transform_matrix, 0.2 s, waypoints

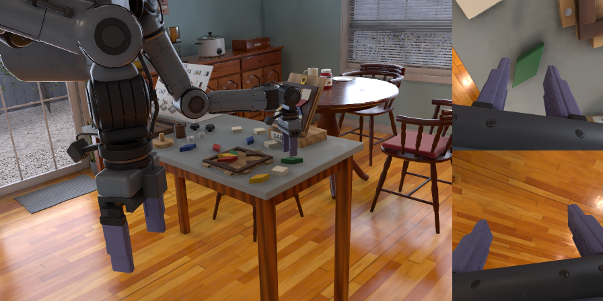R 356 -448 280, 0 0 -100, 0 100 0, 94. L 418 574 50, 0 1 -100, -56 83 0, 43. Base. Camera 646 -936 607, -28 90 -34, 96 28 -7
right matrix: -1.000 0.001 0.000 0.356 0.001 1.000 0.000 -0.448 0.000 0.000 -1.000 0.280; gripper: 0.094
left matrix: -0.827 -0.563 -0.001 0.418 -0.563 0.826 0.005 0.574 -0.002 0.005 -1.000 0.050; gripper: 0.043
base: 0.000 0.000 0.000

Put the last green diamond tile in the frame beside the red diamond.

left matrix: -0.831 -0.556 -0.001 0.416 -0.556 0.831 0.005 0.573 -0.002 0.005 -1.000 0.036
